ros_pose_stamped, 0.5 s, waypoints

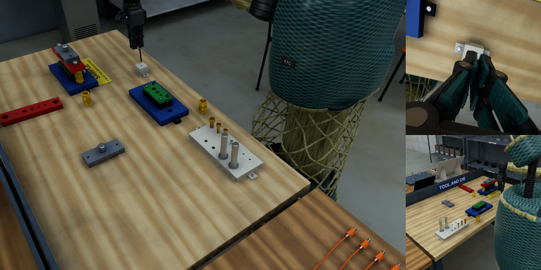R 499 -528 961, 0 0 -100, -11 -99 0, 4. Base. Camera 1162 624 1632, -50 -56 -67, -75 66 1
pose: {position: {x: 0.4993, y: -0.5275, z: 0.9607}, orientation: {x: -0.998, y: 0.056, z: -0.002, w: 0.000}}
gripper: {position: 0.0038}
base: {forward: 0.0000, left: 0.0000, turn_left: 0.000}

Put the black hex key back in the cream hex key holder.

pose: {position: {x: 0.4993, y: -0.5275, z: 0.9507}, orientation: {x: -0.998, y: 0.056, z: -0.002, w: 0.000}}
gripper: {position: 0.0000}
base: {forward: 0.0000, left: 0.0000, turn_left: 0.001}
